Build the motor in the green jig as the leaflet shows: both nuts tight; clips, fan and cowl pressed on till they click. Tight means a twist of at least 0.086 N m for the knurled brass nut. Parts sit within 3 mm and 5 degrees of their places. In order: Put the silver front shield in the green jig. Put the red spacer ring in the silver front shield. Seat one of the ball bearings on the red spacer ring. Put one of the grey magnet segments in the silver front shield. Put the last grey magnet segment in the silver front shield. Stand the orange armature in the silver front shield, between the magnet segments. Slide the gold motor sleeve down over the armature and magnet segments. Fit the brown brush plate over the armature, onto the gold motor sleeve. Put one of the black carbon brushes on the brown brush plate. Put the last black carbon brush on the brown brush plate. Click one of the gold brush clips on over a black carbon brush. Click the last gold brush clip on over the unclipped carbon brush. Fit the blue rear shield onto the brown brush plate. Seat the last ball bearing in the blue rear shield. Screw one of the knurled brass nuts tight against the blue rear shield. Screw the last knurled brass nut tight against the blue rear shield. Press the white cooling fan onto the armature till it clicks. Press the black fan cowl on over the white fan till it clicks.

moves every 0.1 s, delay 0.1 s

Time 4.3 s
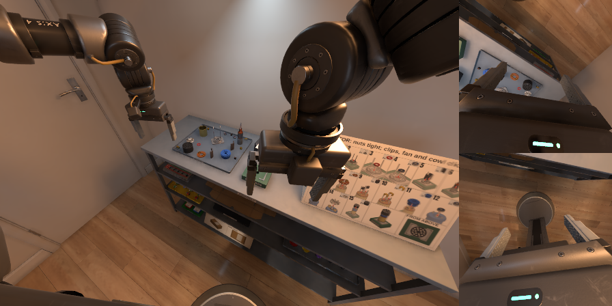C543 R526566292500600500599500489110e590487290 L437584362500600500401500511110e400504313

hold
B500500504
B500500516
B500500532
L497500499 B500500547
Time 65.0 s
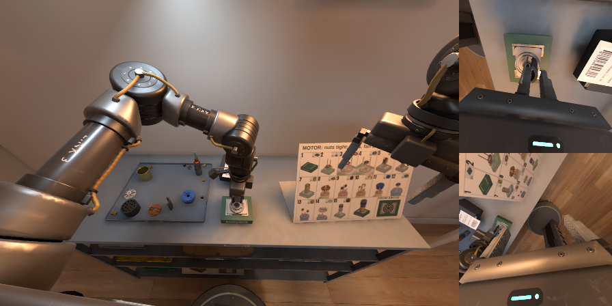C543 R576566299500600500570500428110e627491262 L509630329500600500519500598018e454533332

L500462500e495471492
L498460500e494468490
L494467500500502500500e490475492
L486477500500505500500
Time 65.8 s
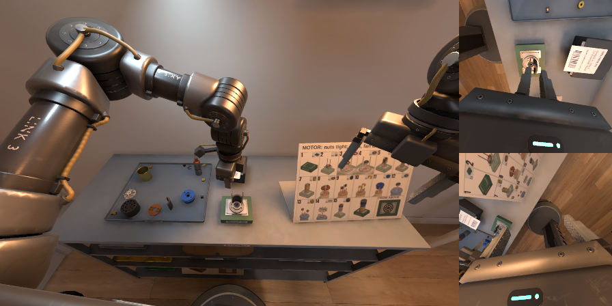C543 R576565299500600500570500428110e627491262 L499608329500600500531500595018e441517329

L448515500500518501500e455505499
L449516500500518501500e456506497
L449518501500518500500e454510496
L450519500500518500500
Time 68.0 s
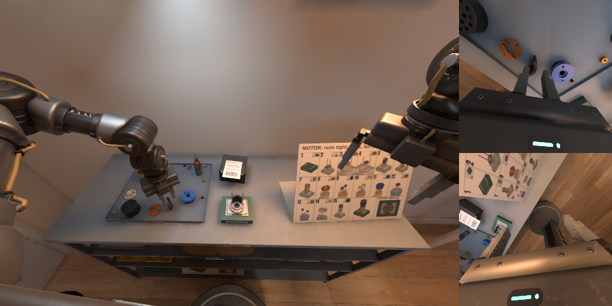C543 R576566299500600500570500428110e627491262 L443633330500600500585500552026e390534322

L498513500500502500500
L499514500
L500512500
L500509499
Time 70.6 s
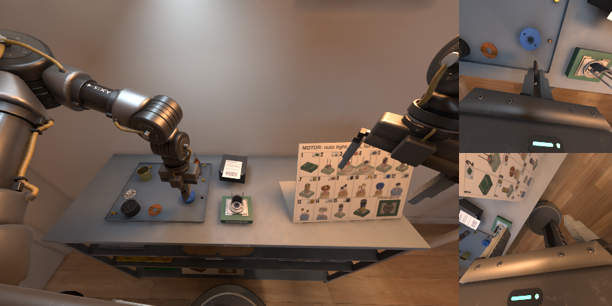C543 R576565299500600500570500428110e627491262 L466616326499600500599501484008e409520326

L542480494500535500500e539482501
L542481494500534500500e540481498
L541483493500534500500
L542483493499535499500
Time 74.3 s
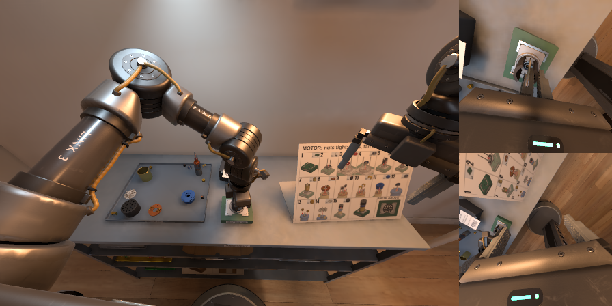C543 R576566299500600500570500428110e627491262 L509631320500600500514500401008e458528330

hold
hold
L500500500
hold
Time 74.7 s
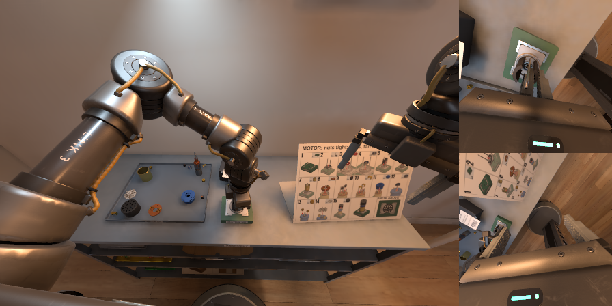C543 R576566299500600500570500428110e627491262 L509631320500600500514500401008e458528330

hold
hold
L500500500500500500510
hold
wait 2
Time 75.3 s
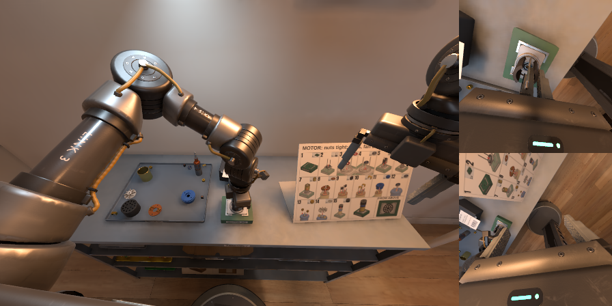C543 R576566299500600500570500428110e627491262 L509631320500600500514500401015e458528330

hold
hold
L500496499
L499490499
L499480500
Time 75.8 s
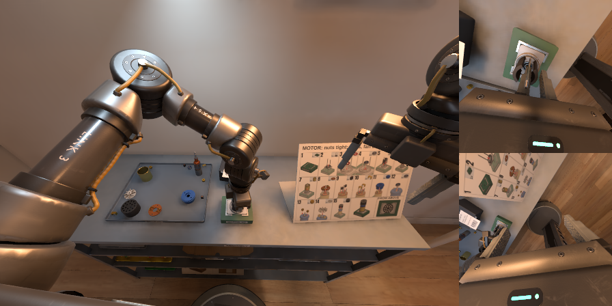C543 R576566299500600500570500428110e627491262 L509630320500600500514500401018e458528330

L500471500
L500463500
L499462501
L497467505
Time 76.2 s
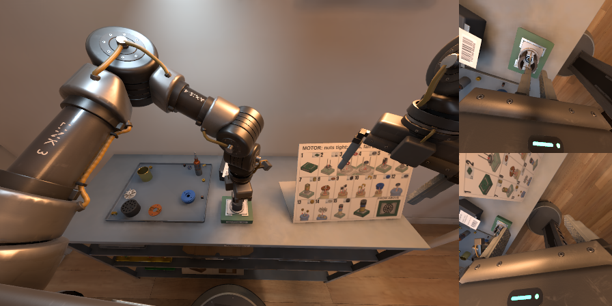C543 R576566299500600500570500428110e627491262 L509617320500600500514500401018e456520328

L492477510
L483484519500501500500
L475489528500502500508
L469492536500503500500e471494500
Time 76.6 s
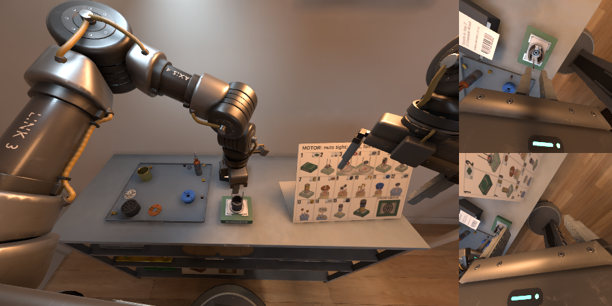C543 R576566299500600500570500428110e627491262 L504608326500600500513500401018e449513326

L467494539500503500500e471495499
L466495540500503500500
L466497539500503500500
L466497540500503500500
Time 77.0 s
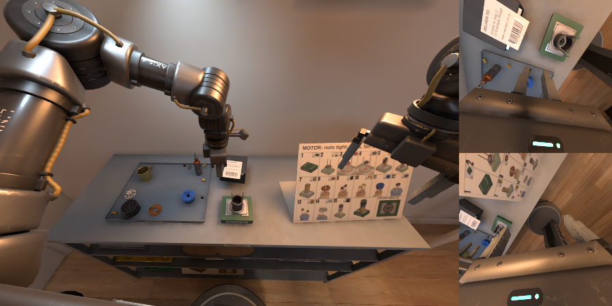C543 R576566299500600500570500428110e627491262 L491605342500600499509499400026e437511326

L465498541500503501500
L465500540501503501500
L466501539501503500500
L469503536501503500500
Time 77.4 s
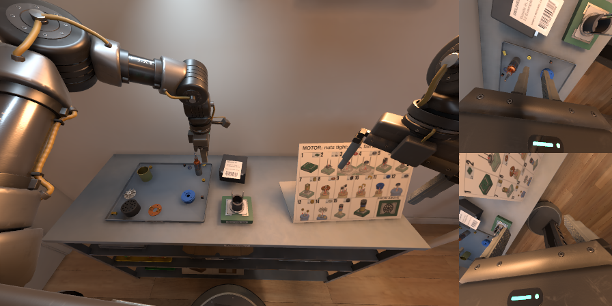C543 R576566299500600500570500428110e627491262 L476605359500600499504499400026e429512326

L473504533e493512505
L478506525500501500500e495513506
L485507517500501500500e497510504
L492506509
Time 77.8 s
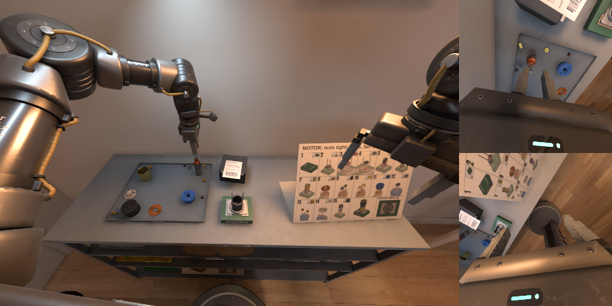C543 R576566299500600500570500428110e627491262 L465607371500600499502499400026e425516328

L497504504
hold
hold
hold
L500502500
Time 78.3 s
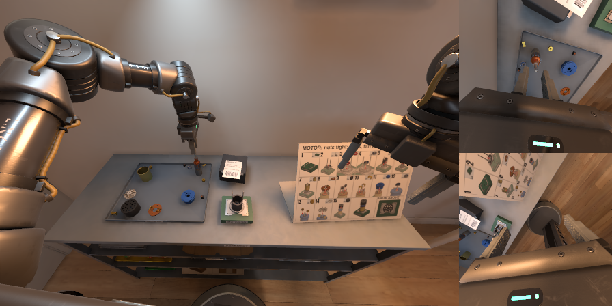C543 R576566299500600500570500428110e627491262 L464608373500600500501500400026e425518328

L500506500
L500513500
L499517500
L499518500e497516506
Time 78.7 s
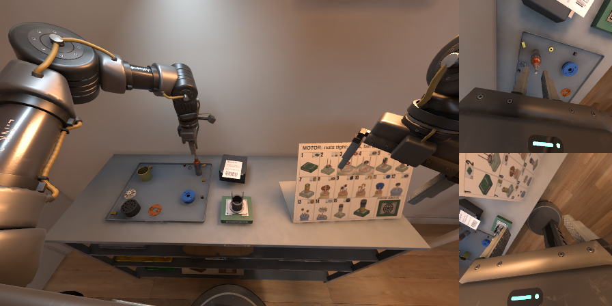C543 R576566299500600500570500428110e627491262 L464611373500600500501500400026e425519329

L499516500e496517506
L500512500e497512504
L500506500e499506502
hold
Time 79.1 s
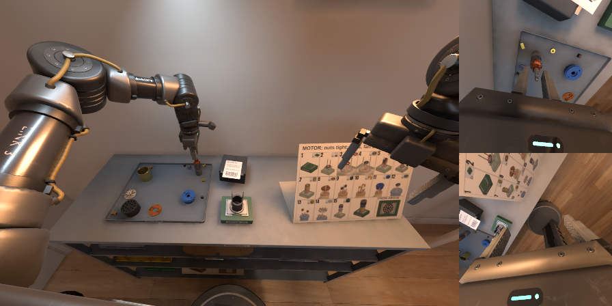C543 R576566299500600500570500428110e627491262 L464618373500600499501499400026e424526331

L500500500
L500500500500500500474
hold
hold
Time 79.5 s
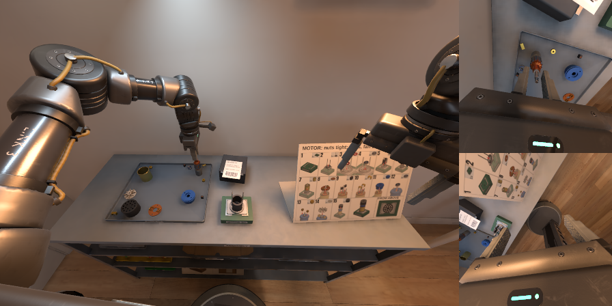C543 R576566299500600500570500428110e627491262 L464618373500600500501500400026e424526331

hold
hold
hold
L500495500
L500488500
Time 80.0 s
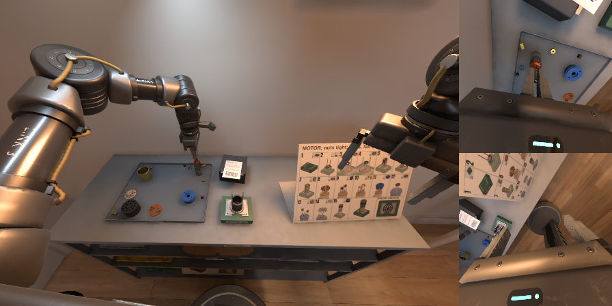C543 R576566299500600500570500428110e627491262 L464619373500600499501499400007e424526331

L500476500
L501467499
L504463496
L509465490
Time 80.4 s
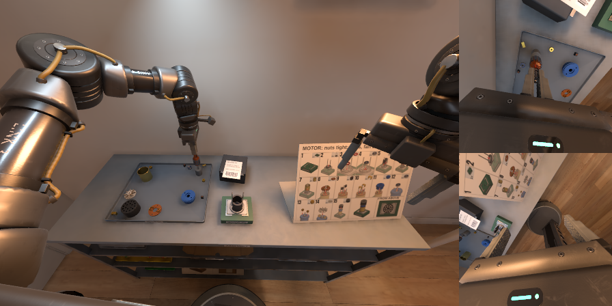C543 R576566299500600500570500428110e627491262 L464610373500600499501499400007e424521329

L518467480500501500500
L527470471
L532473465
L534477463e514475488
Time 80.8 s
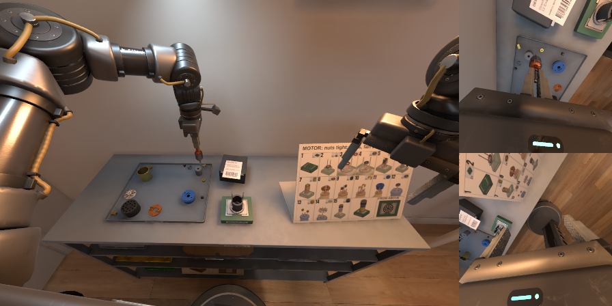C543 R576566299500600500570500428110e627491262 L471597365500600500500500400007e426512325

L536480461e518475487
L536482460e518481489
L536483460500501500500e519486492
L536485461e521488493
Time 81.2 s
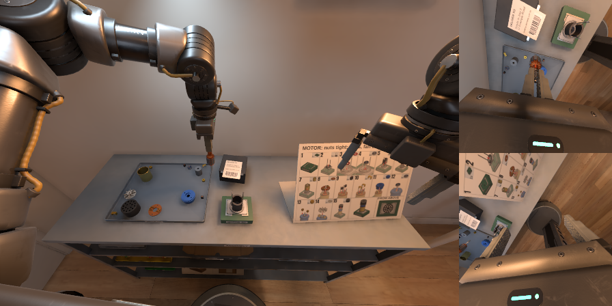C543 R576566299500600500570500428110e627491262 L485588350500600500501500400007e432503321

L536487461e523490493
L536490461e525492493
L532493465e524494494
L526498471e521497496
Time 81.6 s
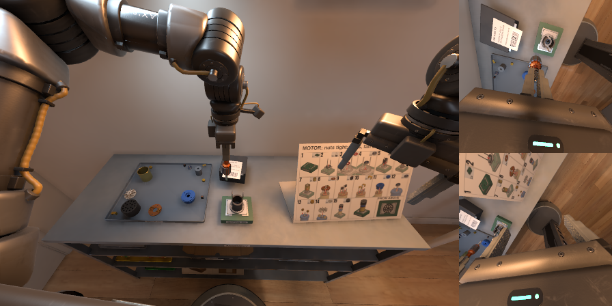C543 R576566299500600500570500428110e627491262 L500582333499600500500500400007e441498318

L517509481
L507519492
L502524498
L500521500
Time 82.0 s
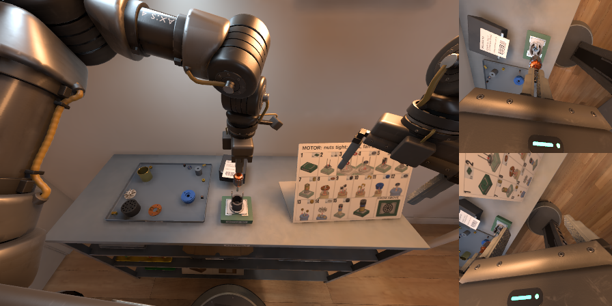C543 R576566299500600500570500428110e627491262 L508586325499600500500500400007e448500319

L500514499500501500500
L500507499
hold
L499500500
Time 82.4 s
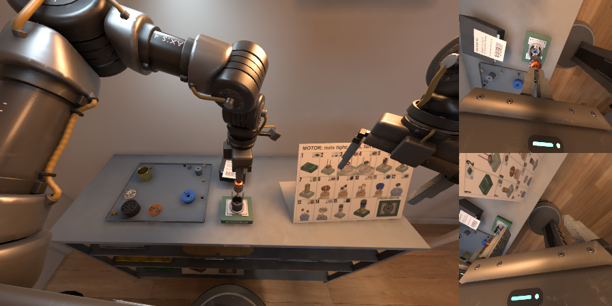C543 R576566299500600500570500428110e627491262 L508593324500600500499500400007e449504321

hold
hold
hold
hold
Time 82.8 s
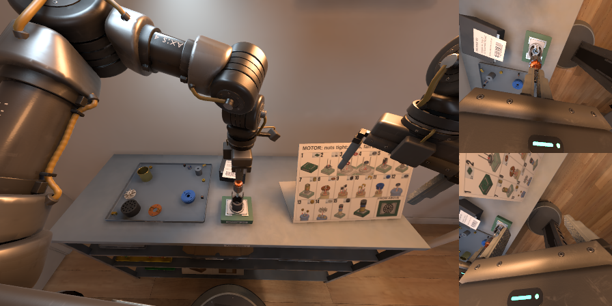C543 R576566299500600500570500428110e627491262 L508593325500600500499500400007e449504321

hold
L500500500
L500502500
L500504500
L500505500
L499505499
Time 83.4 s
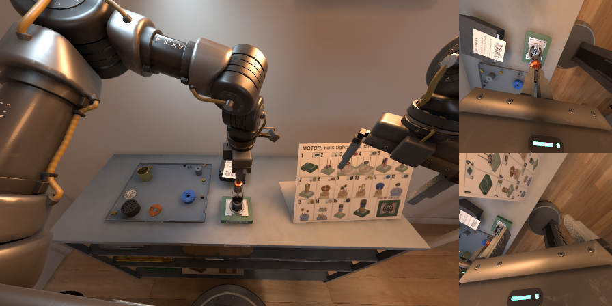C543 R576566299500600500570500428110e627491262 L508594325500600500499500400007e449505321

L499505499
L500505499
L500505500
L500505500
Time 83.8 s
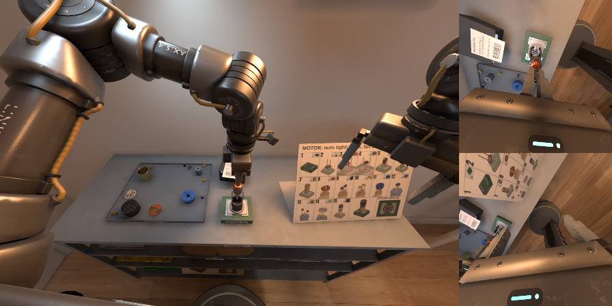C543 R576566299500600500570500428110e627491262 L508597325499600500499500400007e450507322

L500505500
L500505499
L500505499
L500505499
